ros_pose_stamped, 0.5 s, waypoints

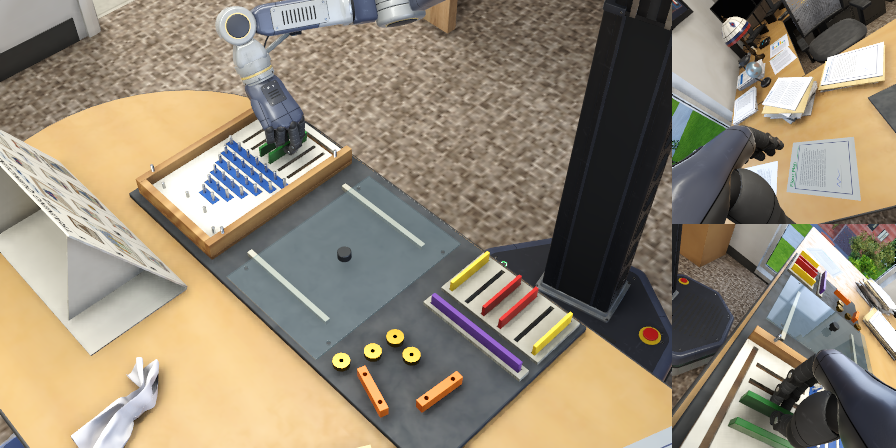R 291 -495 51, 0 -2 -100, 30 96 -2, 1, tips 15 37 124, 23 53 125, 7 55 125, -10 43 56, -22 41 51. L 371 334 413, 0 0 -100, -100 0 0, 96, tips 15 12 123, 21 -106 124, 4 -106 125, -13 -107 122, -28 -104 102. Base. Camera 1179 297 1189, -52 -40 -76, -58 82 -4
right_pose: {position: {x: 0.2909, y: -0.4946, z: 0.0514}, orientation: {x: 0.149, y: 0.989, z: -0.012, w: 0.001}}
right_gripper: {position: 0.0014}
right_thumb: {thumb_x: 0.0148, thumb_y: 0.0373, thumb_z: 0.1239}
right_index: {index_x: 0.0233, index_y: 0.0529, index_z: 0.1251}
right_middle: {middle_x: 0.0068, middle_y: 0.0545, middle_z: 0.1251}
right_ring: {ring_x: -0.0098, ring_y: 0.0431, ring_z: 0.0556}
right_little: {little_x: -0.0220, little_y: 0.0415, little_z: 0.0511}
left_pose: {position: {x: 0.3708, y: 0.3336, z: 0.4133}, orientation: {x: 0.707, y: -0.707, z: -0.001, w: 0.002}}
left_gripper: {position: 0.0960}
left_thumb: {thumb_x: 0.0150, thumb_y: 0.0120, thumb_z: 0.1231}
left_index: {index_x: 0.0211, index_y: -0.1056, index_z: 0.1242}
left_middle: {middle_x: 0.0040, middle_y: -0.1062, middle_z: 0.1253}
left_ring: {ring_x: -0.0125, ring_y: -0.1069, ring_z: 0.1215}
left_little: {little_x: -0.0281, little_y: -0.1044, little_z: 0.1022}
base: {forward: 0.0000, left: 0.0000, turn_left: 0.000}

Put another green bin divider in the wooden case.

right_pose: {position: {x: 0.2922, y: -0.4942, z: 0.0482}, orientation: {x: 0.149, y: 0.988, z: -0.030, w: -0.012}}
right_gripper: {position: 0.0000}
right_thumb: {thumb_x: 0.0165, thumb_y: 0.0438, thumb_z: 0.1219}
right_index: {index_x: 0.0228, index_y: 0.0494, index_z: 0.1235}
right_middle: {middle_x: 0.0063, middle_y: 0.0520, middle_z: 0.1235}
right_ring: {ring_x: -0.0099, ring_y: 0.0433, ring_z: 0.0554}
right_little: {little_x: -0.0217, little_y: 0.0415, little_z: 0.0510}
left_pose: {position: {x: 0.3707, y: 0.3335, z: 0.4134}, orientation: {x: 0.707, y: -0.707, z: 0.000, w: 0.003}}
base: {forward: -0.0002, left: -0.0001, turn_left: 0.000}
